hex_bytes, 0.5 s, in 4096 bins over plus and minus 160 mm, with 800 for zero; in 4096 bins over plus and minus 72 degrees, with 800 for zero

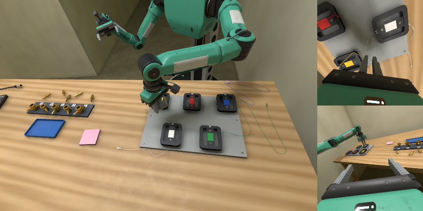R -363 402 983, 35 16 -92, -93 15 -33, 110. L -70 506 444, -1 100 0, -65 -1 -76, 14. Camera 586, -10 74 67, 99 13 0

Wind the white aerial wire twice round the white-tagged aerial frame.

8018008048018008000008667D18468008007FFDF6
